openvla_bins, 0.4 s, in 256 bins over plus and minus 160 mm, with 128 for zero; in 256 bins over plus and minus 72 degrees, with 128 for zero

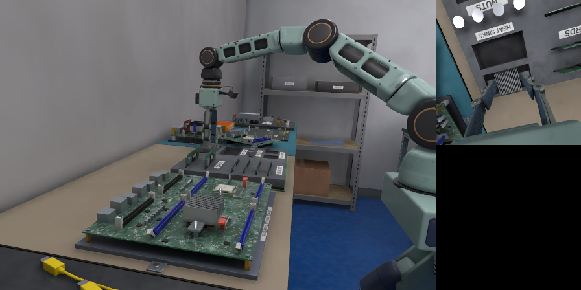R -28 -13 1118, -3 98 21, -22 19 -96, 68. Base. Camera 252, 3 -98 -21

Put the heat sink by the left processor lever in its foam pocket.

129 98 104 128 128 128 125 128 128 128
